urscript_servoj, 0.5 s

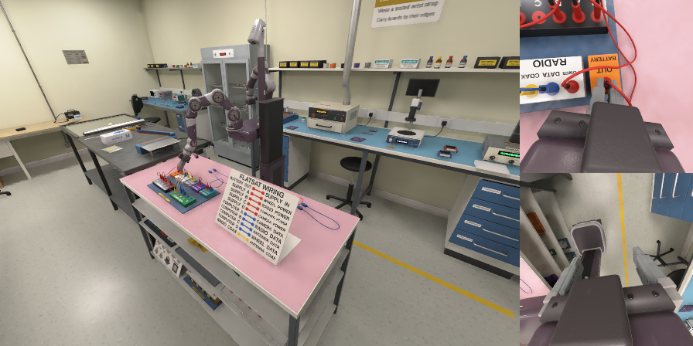R joints 19 -18 42 111 0 46 -19, 309 -274 311, 0 0 -100, 0 -100 0, 94. L joints 54 37 55 81 22 -29 -4, 284 571 56, 17 56 -81, 95 -30 0, 11. Torso joints 852. Base. Camera -1118 1275 773, 58 -67 -47, -77 -64 -3
servoj([0.3285, -0.3186, 0.7247, 1.9362, -0.0003, 0.8001, -0.3284]) # right
rq_move(0) # right
servoj([0.9485, 0.6432, 0.9621, 1.4219, 0.3828, -0.5144, -0.0772]) # left
rq_move(224) # left
set_torso([0.852])
set_base([0.000, 0.000, 0.0000])

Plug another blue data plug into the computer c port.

servoj([0.3280, -0.3190, 0.7240, 1.9359, -0.0005, 0.8012, -0.3277]) # right
servoj([0.9531, 0.6352, 0.9590, 1.4307, 0.3792, -0.4950, -0.0774]) # left
rq_move(189) # left
set_base([0.000, 0.000, 0.0002])
